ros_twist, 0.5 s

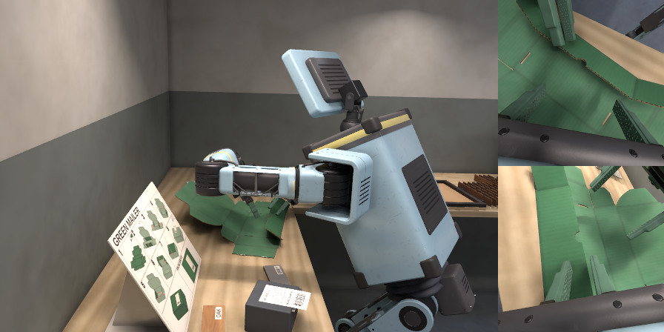R 443 -70 51, 20 77 -61, 69 33 64, 29. L 469 48 85, -23 -39 -89, -78 62 -7, 105. Base. Camera -368 1242 631, 56 -79 -25, -81 -59 3

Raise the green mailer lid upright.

right_twist: {linear: {x: 0.000, y: 0.000, z: 0.000}, angular: {x: 0.00, y: 0.00, z: 0.00}}
right_gripper: {position: 0.030}
left_twist: {linear: {x: 0.001, y: 0.097, z: 0.056}, angular: {x: -0.26, y: 0.09, z: 1.00}}
left_gripper: {position: 0.105}
cmd_vel: {linear: {x: 0.000, y: 0.000}, angular: {z: 0.000}}
